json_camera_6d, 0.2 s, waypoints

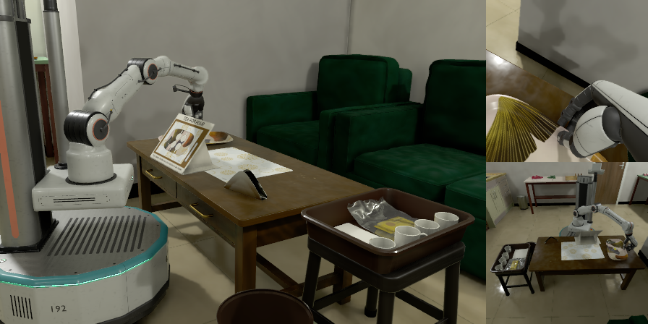R -263 -152 2200, 8 100 4, -36 -1 93, 3, tips 21 56 176, 34 80 178, 8 81 177, -14 58 83, -30 58 75. Base. Camera 490, 1 -96 -27
{"arm": {"position": [-0.263, -0.152, 2.200], "rotation": [-0.929, 0.093, -0.359, -0.361, -0.007, 0.933], "gripper": 0.003, "thumb": [0.021, 0.056, 0.176], "index": [0.034, 0.080, 0.178], "middle": [0.008, 0.081, 0.177], "ring": [-0.014, 0.058, 0.083], "little": [-0.030, 0.058, 0.075]}, "base": [0.000, 0.000, 0.000]}

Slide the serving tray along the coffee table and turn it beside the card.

{"arm": {"position": [-0.230, -0.150, 2.193], "rotation": [-0.955, 0.080, -0.285, -0.287, -0.011, 0.958], "gripper": 0.000, "thumb": [0.024, 0.077, 0.168], "index": [0.032, 0.069, 0.174], "middle": [0.008, 0.072, 0.173], "ring": [-0.014, 0.058, 0.082], "little": [-0.030, 0.058, 0.073]}, "base": [0.000, 0.000, 0.000]}
